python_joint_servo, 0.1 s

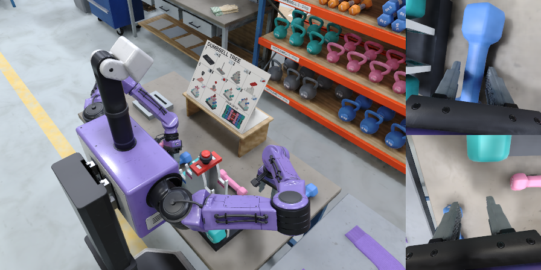R joints 114 53 50 110 -61 -78 63, 474 -249 152, 0 0 -100, -16 99 0, 44. L joints 99 58 37 112 -43 -48 30, 328 195 29, -30 -47 -83, 0 87 -50, 44. Torso joints 818. Base. Camera -186 -661 1181, 45 56 -70, 77 -64 -1
right.servo_j([1.989, 0.928, 0.864, 1.911, -1.064, -1.358, 1.096])
right.gripper.move(0.044)
left.servo_j([1.729, 1.006, 0.648, 1.962, -0.755, -0.845, 0.526])
left.gripper.move(0.044)
torso.move(0.818)
base.move(0.000, 0.000, 0.000)

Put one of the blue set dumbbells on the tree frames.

left.servo_j([1.730, 1.005, 0.647, 1.964, -0.757, -0.842, 0.528])
left.gripper.move(0.015)
